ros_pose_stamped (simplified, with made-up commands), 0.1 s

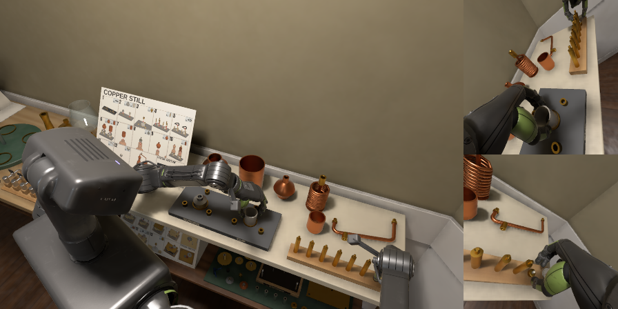R 585 -416 64, 0 0 -100, 100 1 0, 27, tips 15 25 124, 24 68 125, 7 68 125, -10 40 66, -21 39 60. L 488 -16 69, 0 1 -100, -88 48 0, 38, tips 15 -19 124, 24 -72 126, 6 -73 125, -10 -43 56, -22 -42 51. Base. Camera -34 -410 909, 55 51 -67, 68 -73 1
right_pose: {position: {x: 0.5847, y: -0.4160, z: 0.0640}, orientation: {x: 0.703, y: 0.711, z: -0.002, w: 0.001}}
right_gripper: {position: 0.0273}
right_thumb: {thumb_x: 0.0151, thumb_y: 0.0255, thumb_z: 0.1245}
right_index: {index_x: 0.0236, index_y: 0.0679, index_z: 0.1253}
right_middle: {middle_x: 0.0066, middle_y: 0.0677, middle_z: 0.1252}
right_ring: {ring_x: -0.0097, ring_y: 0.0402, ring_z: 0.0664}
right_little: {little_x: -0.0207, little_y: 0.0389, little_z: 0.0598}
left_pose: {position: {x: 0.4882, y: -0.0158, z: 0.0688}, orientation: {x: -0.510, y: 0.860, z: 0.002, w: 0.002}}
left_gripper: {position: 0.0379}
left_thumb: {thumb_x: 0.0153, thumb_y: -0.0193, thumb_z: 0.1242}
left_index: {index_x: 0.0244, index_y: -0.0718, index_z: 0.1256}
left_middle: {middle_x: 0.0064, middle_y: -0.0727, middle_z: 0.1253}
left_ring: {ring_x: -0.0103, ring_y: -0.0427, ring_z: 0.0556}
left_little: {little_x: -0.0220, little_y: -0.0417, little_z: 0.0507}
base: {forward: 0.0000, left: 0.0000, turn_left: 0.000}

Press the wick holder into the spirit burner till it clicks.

right_pose: {position: {x: 0.5847, y: -0.4160, z: 0.0584}, orientation: {x: 0.703, y: 0.711, z: -0.002, w: 0.001}}
right_gripper: {position: 0.0274}
right_thumb: {thumb_x: 0.0150, thumb_y: 0.0253, thumb_z: 0.1245}
right_index: {index_x: 0.0238, index_y: 0.0677, index_z: 0.1254}
right_middle: {middle_x: 0.0065, middle_y: 0.0675, middle_z: 0.1255}
right_ring: {ring_x: -0.0105, ring_y: 0.0398, ring_z: 0.0665}
right_little: {little_x: -0.0210, little_y: 0.0390, little_z: 0.0595}
left_pose: {position: {x: 0.4878, y: -0.0158, z: 0.0670}, orientation: {x: -0.510, y: 0.860, z: 0.003, w: 0.001}}
left_gripper: {position: 0.0232}
left_thumb: {thumb_x: 0.0163, thumb_y: -0.0312, thumb_z: 0.1222}
left_index: {index_x: 0.0228, index_y: -0.0662, index_z: 0.1246}
left_middle: {middle_x: 0.0063, middle_y: -0.0665, middle_z: 0.1233}
left_ring: {ring_x: -0.0104, ring_y: -0.0429, ring_z: 0.0552}
left_little: {little_x: -0.0213, little_y: -0.0408, little_z: 0.0515}
